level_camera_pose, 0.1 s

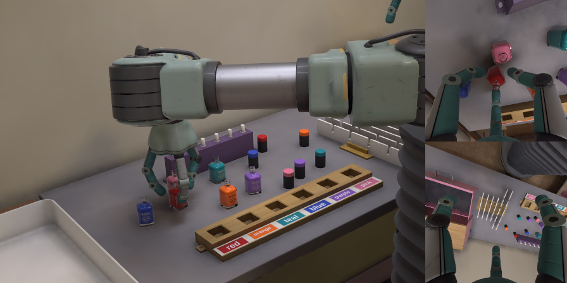R 414 317 1236, 0 100 0, -92 0 -40, 142, tips 0 -82 147, 71 41 147, -71 41 147. L -106 577 1073, 0 100 0, 66 0 75, 47, tips 0 31 147, 27 -16 147, -27 -16 147. Base. Camera 616, -3 41 91, 100 6 0
R603579559500600500408500460142t500500500i500500500m500500500 L474644518500600500566500575047t500500500i500500500m500500500 B500500500

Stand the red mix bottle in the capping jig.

L474645518500600500566500575042t500496500i497502500m503502500
